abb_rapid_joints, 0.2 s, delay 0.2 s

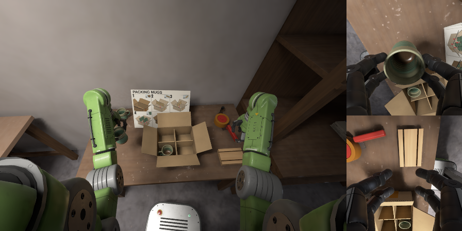R joints 15 -14 85 36 129 136 -75, 500 -315 259, 0 -1 -100, -99 -14 0, 39, tips 18 -28 147, 18 28 146, -18 28 146, -18 -28 146. L joints 21 -16 71 62 109 160 -105, 456 339 266, 0 1 -100, 97 -24 -1, 59, tips 19 38 146, 18 -37 146, -18 -37 146, -18 38 146. Torso joints 835. Base. Head 5 52. Camera 109 7 895, 61 5 -79, 9 -100 0
T_ROB_R: MoveAbsJ [15.5,-14.0,84.7,36.4,128.7,135.8,-74.6], vmax, fine, tool0;
T_ROB_R: g_MoveTo 39.5;
T_ROB_R: Set_thumb [18.5,-27.9,146.6];
T_ROB_R: Set_index [18.4,27.6,146.0];
T_ROB_R: Set_middle [-18.4,27.7,146.5];
T_ROB_R: Set_ring [-18.4,-27.9,146.4];
T_ROB_L: MoveAbsJ [20.5,-16.3,71.0,62.3,109.3,159.6,-105.0], vmax, fine, tool0;
T_ROB_L: g_MoveTo 59.1;
T_ROB_L: Set_thumb [18.8,38.0,146.3];
T_ROB_L: Set_index [18.4,-37.1,146.2];
T_ROB_L: Set_middle [-18.4,-37.0,146.1];
T_ROB_L: Set_ring [-18.4,37.7,146.1];
Set_torso [835.1];
Set_base [0.0,0.0,0.0];
Set_head [5.0,52.0];

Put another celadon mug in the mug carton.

T_ROB_R: MoveAbsJ [15.6,-14.2,84.8,36.5,128.8,135.8,-74.7], vmax, fine, tool0;
T_ROB_R: g_MoveTo 39.6;
T_ROB_R: Set_index [18.4,27.7,146.0];
T_ROB_R: Set_middle [-18.4,27.5,146.4];
T_ROB_R: Set_ring [-18.4,-28.0,146.4];
T_ROB_L: MoveAbsJ [0.2,-17.8,71.8,63.3,109.9,159.6,-103.8], vmax, fine, tool0;
T_ROB_L: g_MoveTo 44.1;
T_ROB_L: Set_thumb [18.7,26.7,144.5];
T_ROB_L: Set_index [18.4,-20.4,143.2];
T_ROB_L: Set_middle [-18.4,-20.3,143.0];
T_ROB_L: Set_ring [-18.4,20.1,143.3];
Set_base [0.0,0.1,0.0];
Set_head [4.9,52.0];
